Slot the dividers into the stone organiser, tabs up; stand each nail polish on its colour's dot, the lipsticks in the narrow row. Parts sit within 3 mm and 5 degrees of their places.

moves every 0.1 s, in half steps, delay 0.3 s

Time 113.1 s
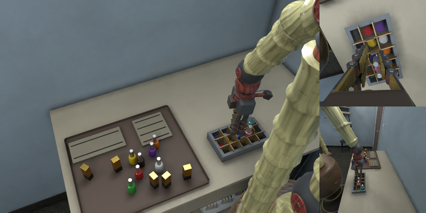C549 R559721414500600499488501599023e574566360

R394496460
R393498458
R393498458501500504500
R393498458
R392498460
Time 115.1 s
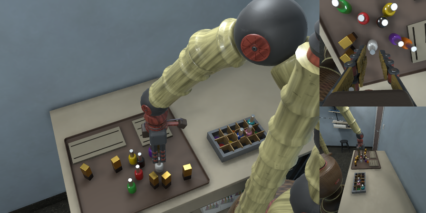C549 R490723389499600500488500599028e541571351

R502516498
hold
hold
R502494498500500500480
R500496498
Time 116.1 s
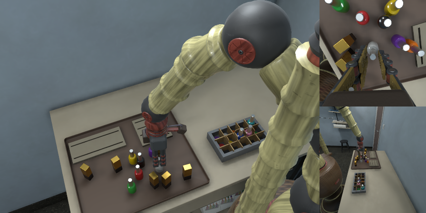C549 R490730389500600500488500599020e537575354

hold
R502496498500500500495
R502488498
R502480498
R500464498
R506452499
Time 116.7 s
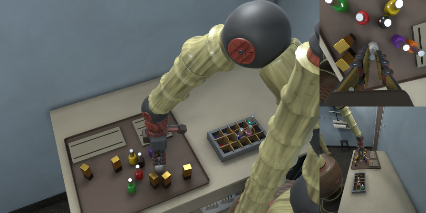C549 R490730389500600500488500599012e537575354

R523440509
R547438521
R570450534
R589466544500502500500
R598482546
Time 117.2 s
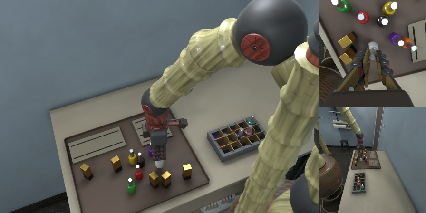C549 R492722390500600500487500599012e543570350

R598488548
R598492546
R598494546
R600498547
R600498549
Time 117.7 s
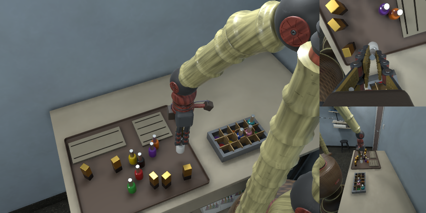C549 R512714400498600499488501599012e557565350

R600498549
R598496548
R596498546
R591498543
R572498534
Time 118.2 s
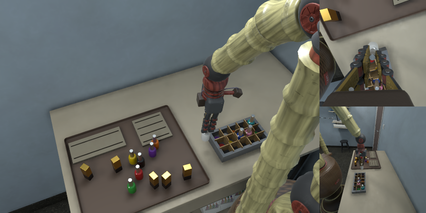C549 R537714413498600499488501599012e567564354

R548496523
R525498510
hold
R502498498
hold
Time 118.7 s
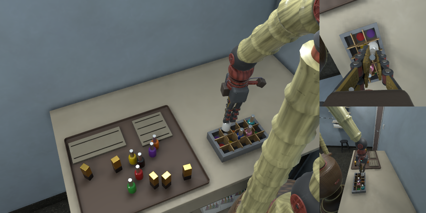C549 R556714422498600499488500599012e573565358

hold
R502500500498500500500
R500504500496500499500
R498514500
R500524498
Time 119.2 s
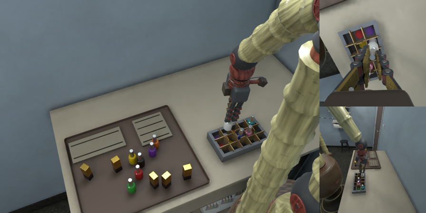C549 R557714423499600500488500599012e574565358

R503536497
R503546497
R503546497
R500538498
R500524498
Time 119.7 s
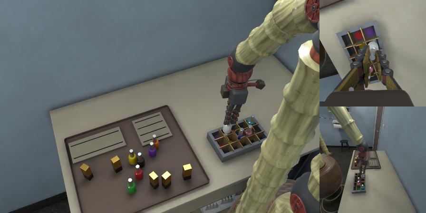C549 R556719423500600498488502599012e572568363

R501512496502500500510
R503504497
hold
hold
hold
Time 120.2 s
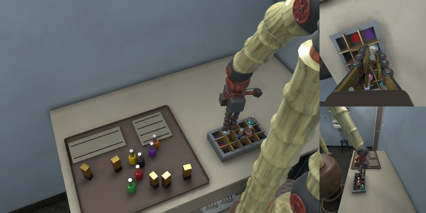C549 R556728423500600498488502599012e571572369

hold
hold
hold
hold
R502482498
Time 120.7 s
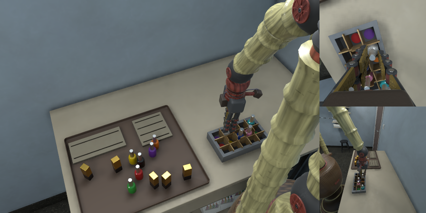C549 R556729423500600498488502599022e571572369

R498466498500498500506
R480446496500494500500
R457440490500488500500
R426452490500476500500
R406474487500464502500
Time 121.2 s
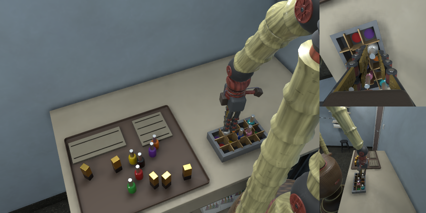C549 R556726423500600499488501599022e571571367

R397492485500456502500
R394496487500450502500
R395496485500446502500
R395498483500444502500
R395498485501444504500
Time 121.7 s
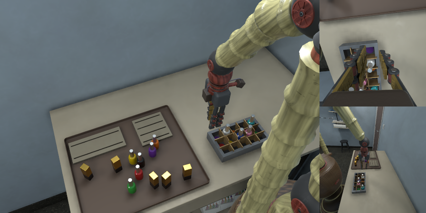C549 R538717421500600499466501594028e565567361

R395498485501444504500
R397498483500448502500
R397502483500452502500
R399510486502458502500
R409518486501466504500
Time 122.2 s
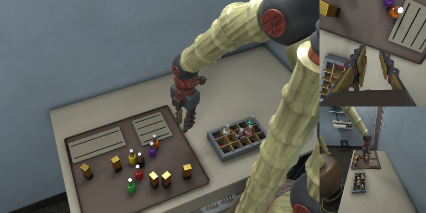C549 R511717417500600500426501568028e552570361

R437526488500478502500
R467526493500490502500
R491518496
hold
hold
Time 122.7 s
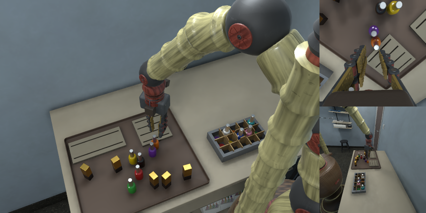C549 R488720414501600500409501540028e539576363

hold
hold
R500512500
R500526498
R500534498
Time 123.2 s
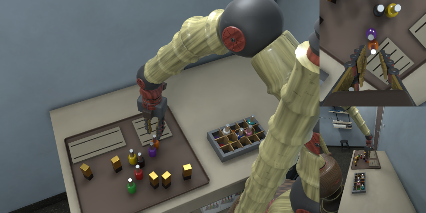C549 R487723414500600500408500539028e538578364

R500528498
R503516497
R505504497500500502500
hold
R502496498500500500480
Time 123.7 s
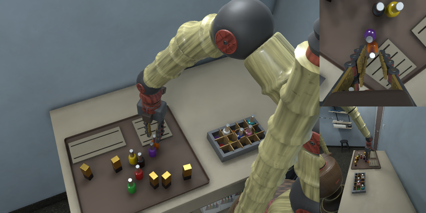C549 R486729414500600500408500539028e535581366

hold
hold
hold
R503496497
hold
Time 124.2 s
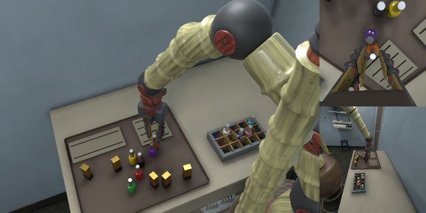C549 R486730414500600499408500539028e535582367

hold
hold
R502496498500500500495
hold
hold
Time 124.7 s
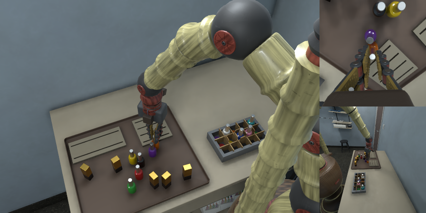C549 R486730414500600499408500539012e535582366

R502488498
R502478498
R500462498
R502448498
R508424500
R518406502500502500500
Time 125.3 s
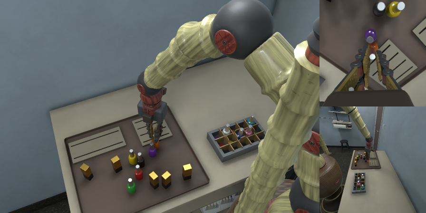C549 R486729414500600499408500539012e535581366

R538398506500504500500
R561408510500508500500
R583426514500512500500
R597446515498516500500
R607464516498520498500
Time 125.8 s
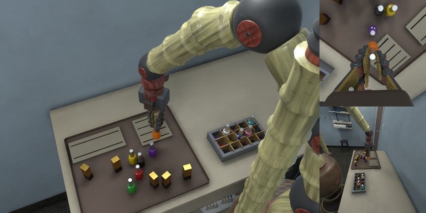C549 R490710414499600500409500541012e544571359

R609476516500522498500
R612486514500524498500
R613492515500526498500
R615496517500526498500
R615500517500526498500
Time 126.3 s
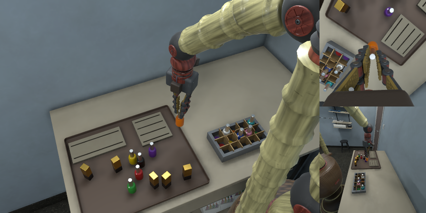C549 R513698418498600500415499553012e560563352

R615504515500526498500
R613508515500524498500
R612514514500522498500
R607524516501518496500
R590546512499514496500
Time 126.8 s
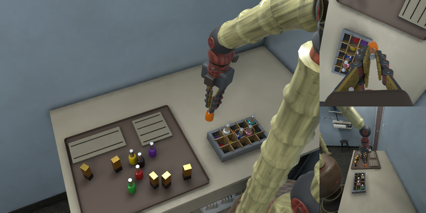C549 R541698423498600500429499570012e571561350

R566566508
R536566504500504498500
R515548499
R503522497
R503506495
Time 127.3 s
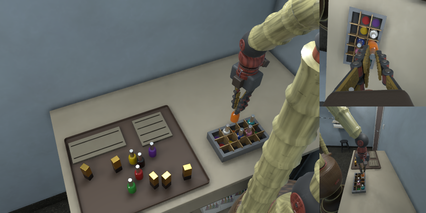C549 R563707427499600499439500580012e577563356

hold
hold
hold
R500514498
R500528498
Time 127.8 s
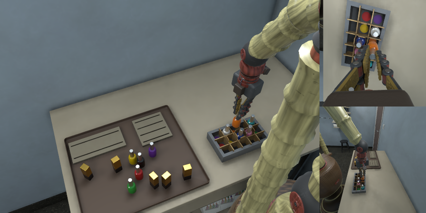C549 R565714427499600500440500580012e577566360

R503544497
R502546498
R503546497
R502538498
R502524498
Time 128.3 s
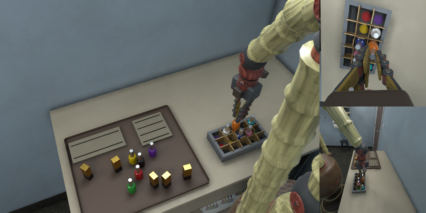C549 R565719427499600499440500580012e576568364

R501512496502500500510
R501504496
R501504496500500500500
R502502498
hold
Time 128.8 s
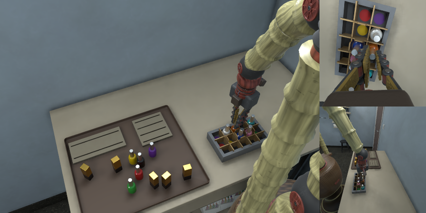C549 R565728427499600500440500580012e575572370

hold
hold
hold
hold
R500482498
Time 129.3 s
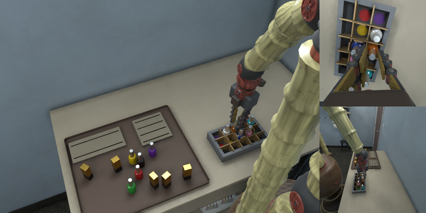C549 R565729427499600500440500580022e575573370

R497464497500500500506
R479442493
R456434486
R427444480
R406466473
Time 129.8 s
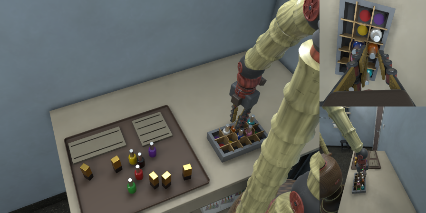C549 R565726427499600500440500580022e575571368

R395482473
R393488472
R394492470
R394496470
R394496470
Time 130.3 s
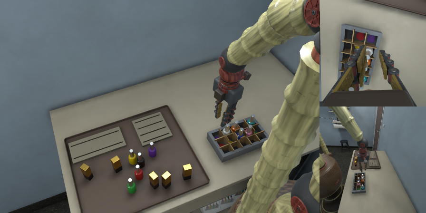C549 R546715422500600500440500580028e569566359

R394498470
R392500470
R392502470
R393506472
R395510473
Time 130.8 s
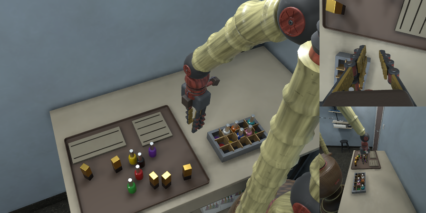C549 R520714415501600500440500580028e558567357

R400520472
R408528473
R437534480
R468532489
R491520494
